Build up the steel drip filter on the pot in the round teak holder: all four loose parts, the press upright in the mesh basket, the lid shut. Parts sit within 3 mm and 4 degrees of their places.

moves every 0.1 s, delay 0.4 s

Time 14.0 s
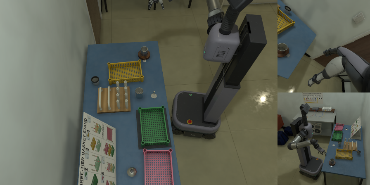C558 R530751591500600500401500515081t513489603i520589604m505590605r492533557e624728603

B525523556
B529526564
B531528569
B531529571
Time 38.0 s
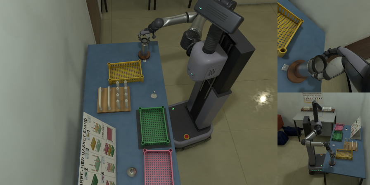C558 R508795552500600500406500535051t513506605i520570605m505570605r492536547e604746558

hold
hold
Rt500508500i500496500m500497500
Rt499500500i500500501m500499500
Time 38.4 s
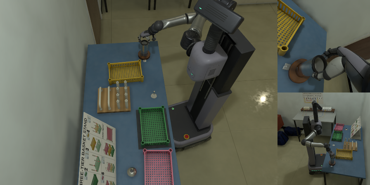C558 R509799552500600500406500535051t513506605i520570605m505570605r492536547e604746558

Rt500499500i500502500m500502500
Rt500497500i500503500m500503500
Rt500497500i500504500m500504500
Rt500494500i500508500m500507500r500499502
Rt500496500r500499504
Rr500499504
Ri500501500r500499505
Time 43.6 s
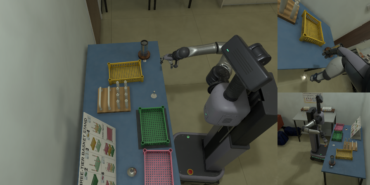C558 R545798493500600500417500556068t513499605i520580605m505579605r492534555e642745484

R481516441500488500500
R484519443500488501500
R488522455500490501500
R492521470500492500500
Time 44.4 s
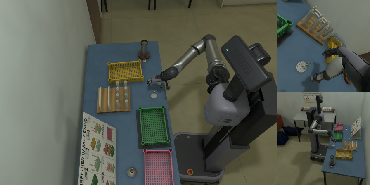C558 R526811456500600500404500527068t513499605i520580605m505579605r492534555e604741494

hold
R500506498t500508500i500492500m500492500
R500514498t500511500i500488500m500488500
R500519498t500511500i500489500m500488500
R500519499t500510500i500489500m500488500
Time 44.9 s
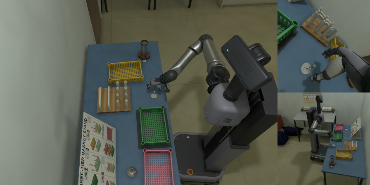C558 R526813455500600500403500526068t513499605i520580605m505579605r492534555e602741494

R500512499t500510500i500488500m500488500
Rt500510500i500492500m500495500
Rt500508500i500494500m500495500
Rt500502499i500497499m500497499
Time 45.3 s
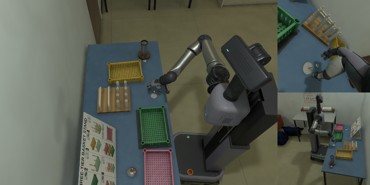C558 R525817454500600500403500526048t513508605i520569605m505569605r492534555e599741494

Rt500502500i500498500m500497500
Rt500504499i500498499m500499499
Rt500502500i500498500m500498500
Rt500504500i500496500m500496500
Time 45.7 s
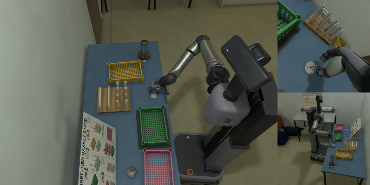C558 R525821454500600500403500526025t513520605i520558606m505558605r492534555e597741494

Rt500504500
Ri500496500m500496500
Rt500504500i500495500m500495500
Rt500504500
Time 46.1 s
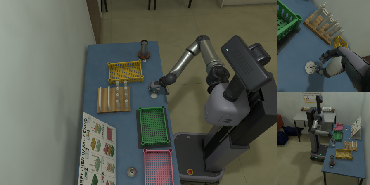C558 R525821454500600500403500526021t513522604i520555605m505556605r492534555e597741494

R500500499i500495500m500495500
Rt500504500i500495500m500495500
Rt500499500i500495500m500497500
Rt500503499i499499499m500499499
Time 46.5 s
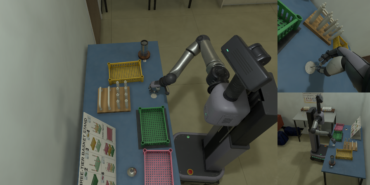C558 R525821454500600500403500526012t513526604i520551605m505551605r492534555e597741494

Rt500509497i499498498m500497498r500500499
Rt501515495i498496498m500495497r500500497
Rt501510497i499496499m500496498
hold
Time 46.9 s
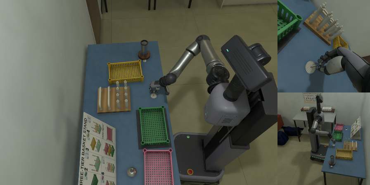C558 R525821454500600500403500526006t513528605i521546606m505547606r492534555e597741494

Rr500500498
Rr500500498
hold
Ri499496498r500500498
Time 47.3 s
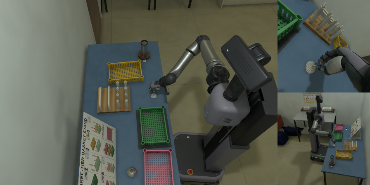C558 R526821454500600500403500526004t513530604i520546605m505547605r492534552e597741494

hold
hold
Rr500501498
hold
hold
hold
Rr500501499
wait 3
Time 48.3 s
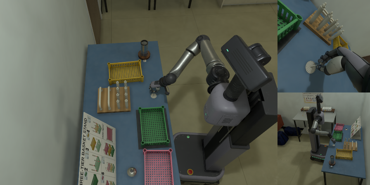C558 R525821454500600500403500526004t513530604i520546605m505547605r492535547e597741494

hold
R500496499
R500487499e501488502
R499477505e506482502
R496469519500502500500
R495468534500503500500
R493470546500505500500
R492472552500505500500
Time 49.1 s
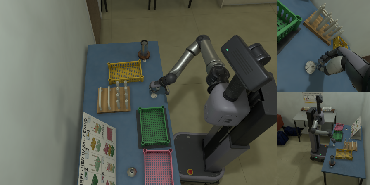C558 R526819454500600500403500526004t513530604i520546605m505547605r492536547e598740494

R490474555500505500500t500510497m499494498r500501500
R490475556500505500500t501512496i499495498m499494497
R490476557500505500500t501513496i499494498m499493497
R490476557500505500500
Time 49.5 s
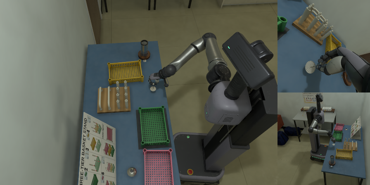C558 R524808465500600500404500529004t513530604i520546605m505547605r492536547e607738494

R490476557501505500500
R490476557501506500500t500512496
R490476556501506500500
R490476556501505501500
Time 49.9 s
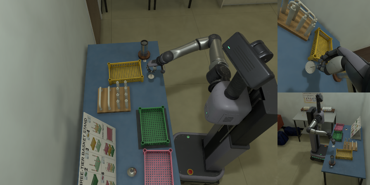C558 R520799486501600500406501535003t513530604i520546605m505547605r492537547e614740494

R490477556501505501500
R490478557500505500500
R490482558500506500500
R490485559501506500500e463469497
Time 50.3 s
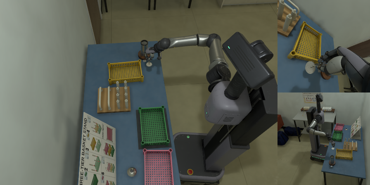C558 R516791507501600500409501542003t513531604i520546605m504547605r492537547e612739494

R490490560501506500500e456465493
R491491560502505500500
R493496551502504500500e470508494
R495501535499501500500e482516496
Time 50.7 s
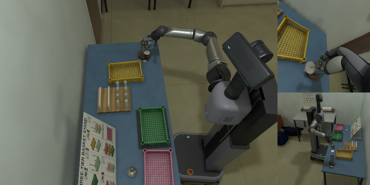C558 R513783528500600499412501547003t513531604i520546605m504547605r492537547e604735495

R497500523e490508497
Re492505498
Rt499511496m501492496e493505498
Re492505498
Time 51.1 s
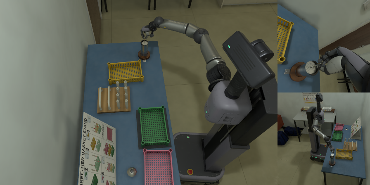C558 R509781548500600503417498556002t513531604i520546605m504547605r492537547e590730493

Re492505498
Re492505498
Re492505498
Re492505498
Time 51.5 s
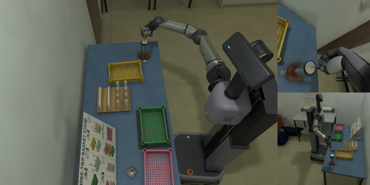C558 R509780549500600504418498557003t513531604i520546605m505547605r492537547e590730493

hold
hold
R498500521e490506497
R498500524e490506497
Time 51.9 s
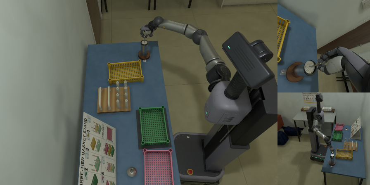C558 R509781549500600504418498557003t513531604i521546605m506547605r492537547e590730493

R498500525e490506497
Re489506497
Re489506497
Re489506497
Re489506497
Re489506497
Re489506497
Re489506497
hold
Rt501512495
R498500526e489507497
R497500531e413504464
R497500533e414515465
Rt500512496m498491495e414514465
Re414514465
Re414514465
Re414514465
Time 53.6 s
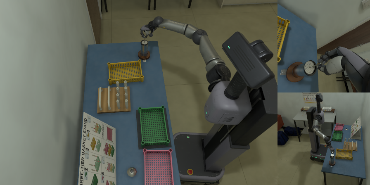C558 R509781549500600504418498557003t513531604i521546605m506547605r492537547e590730493

Re414514465
Re414514465
Re414514465
Re414514465
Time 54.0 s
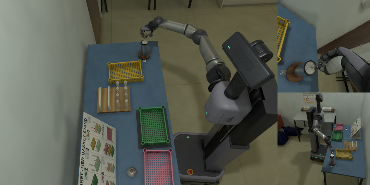C558 R509781549500600504418498557002t513531604i520546605m504546605r492537547e590730493

R500499499500500500500
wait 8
Rt499511496m501492496
hold
hold
hold
R501498499500508500500
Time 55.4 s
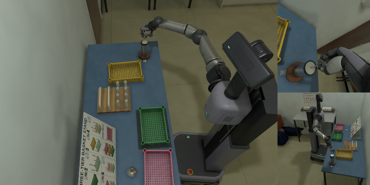C558 R509781549500600504418498557002t513531604i520546605m504546605r492537547e590730493

R501498500499515500500
R500498502499520500500
R500499504498521500500
R500499506499520500500
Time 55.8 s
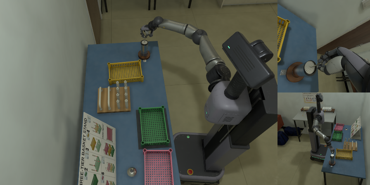C558 R509781549500600504418498557003t513531604i520546605m505547605r492537547e590730493

R500499506499519500500
R500498505499516501500
R500498504499513501500
hold
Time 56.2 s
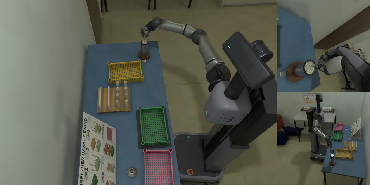C558 R509781550500600502435499576003t513531604i520546605m505547605r492537547e587729492

hold
hold
hold
hold
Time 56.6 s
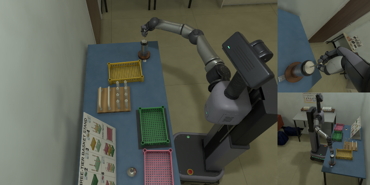C558 R509780552500600500449500586003t513531604i520546605m505547605r492537547e584728491

hold
R502499499
hold
hold
R501498498
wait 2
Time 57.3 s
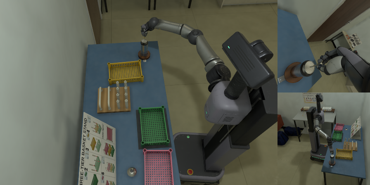C558 R509780553500600500451500587003t513531604i520545605m505547605r492537547e583728491

R500502500e498507499
R499506501
R499508501
R500508499
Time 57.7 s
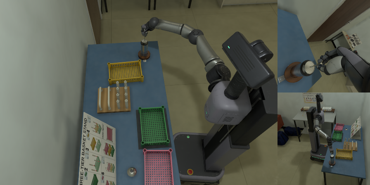C558 R509780553500600500451500587003t513531604i520546605m505547605r492537547e584728491

R501509498
R501510498
R500516498502500499500
R500521497503500499500
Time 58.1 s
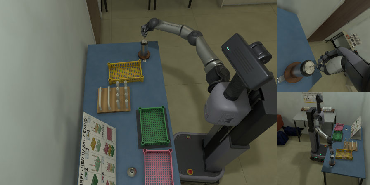C558 R509783553500600500451500587003t513531604i520545605m505547605r492537547e583730490

R500524496505500499500
R501524495505500500500
R501519497
R501513498
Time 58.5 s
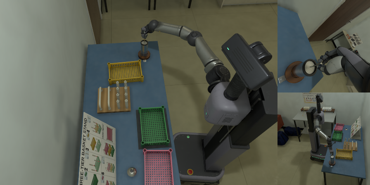C558 R509787553500600501451499587003t513531604i520545605m505547605r492537547e582731490

hold
hold
hold
R501500499
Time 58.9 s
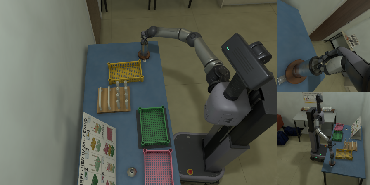C558 R509796552501600506452495587003t513531604i520545605m505547605r492537547e582733490

hold
Rt499506498i499498499m500495497
Rt500501500i500501500m500499500
Rt500499500i500502500m500502500
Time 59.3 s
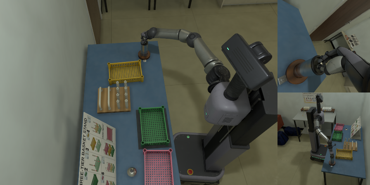C558 R509797552501600506451495587003t513531604i520545605m505547605r492537547e582733490

Rt500497500i500503500m500503500
Rt500497500i500503500m500503500
R500499499
Rt500499500i500503500m500503500r500500501
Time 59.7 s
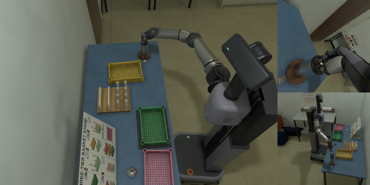C558 R509797552501600506451495587005t513529604i521547605m505548605r492537547e582734490

Rr500499504
R500491499r500497505
R500479499i499501500r500498506
R501470499t499499500
R501468498r500500503
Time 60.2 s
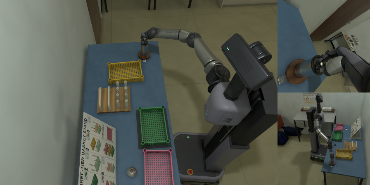C558 R509797552501600506451495587011t513527604i521550605m505551605r492537547e582734490

R501475498
R500485499
R500494499r500500501
hold
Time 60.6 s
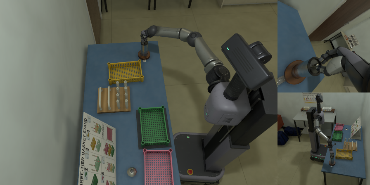C558 R509792552501600506452495587013t513527604i520552605m505553605r492534553e583732491

hold
B500500501
B503498510
B509495527
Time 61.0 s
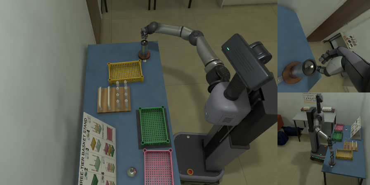C558 R509785552501600506451495587014t513526604i520552605m505553605r492534555e585730491

B514492544
B518490556
B519490560
B518490556
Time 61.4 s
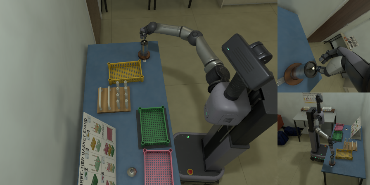C558 R502785549500600506448495585014t512526604i520552605m505553605r492534556e579730491

B514492545
B509495528
B503499511
hold
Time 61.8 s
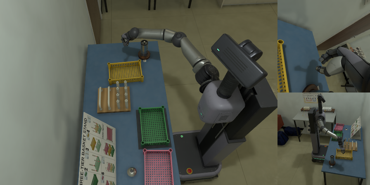C558 R470786533500600506436495577014t512526604i520552605m505553605r492534556e560730488

hold
hold
hold
R501490490500497500500t500493500i500507500m500507500
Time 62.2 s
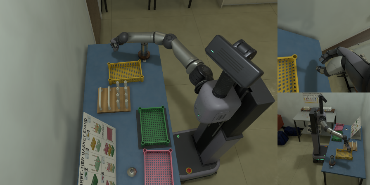C558 R457786524499600506431495572014t512526604i520552605m505553605r492534556e546730484

R504480478500494500500i500508500
R508481461500490500500
R510491447500488499500
R510501438500487499500
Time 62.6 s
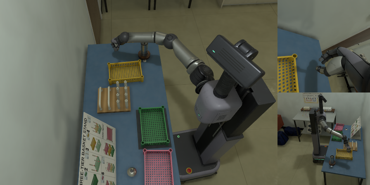C558 R457785524499600506431495572014t512526604i520552605m505553605r492534556e546730484

R510506436499487499500
R510508435499487499500
R510509435499487499500
R510509435499487500500
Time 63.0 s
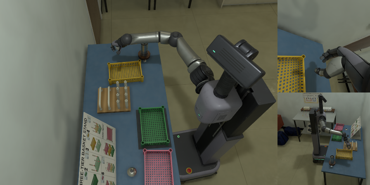C558 R460780509499600506422495563028t512519604i520560605m505560605r492534556e554730488

R511509436499487499500
R511509436499486499500
R510509436499486499500
R510509436499487500500
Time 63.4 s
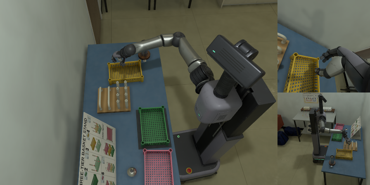C558 R463783486498600505413496549028t512519604i520560605m505560605r492534556e558732490

R510509435499487499500
R510509436499487499500
R510509436500486499500e476493486
R510509436500486500500e474492483
